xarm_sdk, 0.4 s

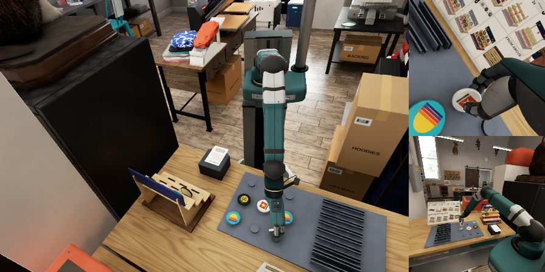R 735 94 938, 0 0 -100, 99 11 0, 24, tips 16 29 124, 24 65 125, 7 72 125. Base. Camera 1194 41 1845, -69 -26 -68, -23 96 -13
arm.set_servo_cartesian([734.7, 94.3, 937.7, 179.7, -0.1, 96.5])
arm.set_gripper_position(216)
arm.move_thumb(15.6, 29.1, 124.2)
arm.move_index(24.0, 64.9, 124.9)
arm.move_middle(6.8, 72.1, 125.4)
base.move(0.0, 0.0, 0.0)

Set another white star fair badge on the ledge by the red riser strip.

arm.set_servo_cartesian([724.0, 92.8, 943.0, 179.9, -0.2, 96.5])
arm.set_gripper_position(180)
arm.move_thumb(15.1, 34.2, 124.2)
arm.move_index(23.9, 65.8, 125.0)
base.move(0.1, 0.0, 0.0)
